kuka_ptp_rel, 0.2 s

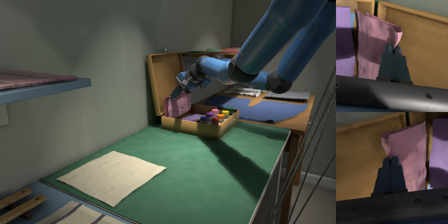R joints 14 21 88 13 -65 -108, 701 -318 155, 71 4 -70, -70 -4 -71, 2. L joints -40 42 51 -34 -62 -39, 691 -154 156, 71 4 -70, 70 4 71, 2. Torso joints 671. Base. Camera 8 875 426, 55 -79 -27, -82 -57 -1

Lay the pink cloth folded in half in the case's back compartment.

R: PTP_REL {A1 -0.39, A2 1.28, A3 -2.05, A4 -1.06, A5 -0.92, A6 0.31}
R: GRIP(1.6)
L: PTP_REL {A1 0.39, A2 1.43, A3 -2.95, A4 0.96, A5 0.59, A6 -0.08}
L: GRIP(0.0)
